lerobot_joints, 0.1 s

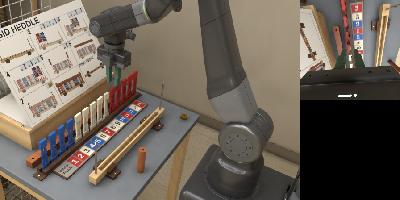R joints 3 36 84 0 60 -91, 553 -88 163, -1 1 -100, -100 3 1, 22. Torso joints 503. Base. Camera -11 744 801, 36 -73 -58, -86 -50 9
{"j1.pos": 2.8, "j2.pos": 35.8, "j3.pos": 84.3, "j4.pos": 0.5, "j5.pos": 60.3, "j6.pos": -91.4, "grip.pos": 20, "t1.pos": 502.6, "forward.pos": 0.0, "left.pos": 0.0, "turn_left.pos": 0.0}

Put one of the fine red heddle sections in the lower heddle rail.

{"j1.pos": 3.1, "j2.pos": 38.9, "j3.pos": 85.4, "j4.pos": 0.3, "j5.pos": 55.8, "j6.pos": -92.6, "grip.pos": 20, "t1.pos": 502.7, "forward.pos": -0.1, "left.pos": -0.2, "turn_left.pos": 0.0}
